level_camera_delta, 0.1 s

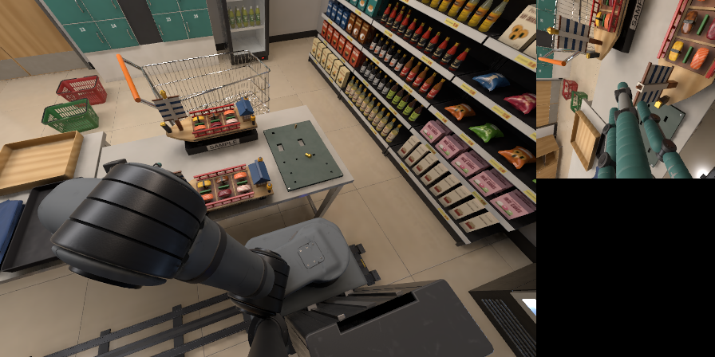R -361 495 333, -22 63 75, 92 39 -6, 35. Base. Camera 817, 0 85 53, 100 0 0

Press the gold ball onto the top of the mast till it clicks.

R500499500
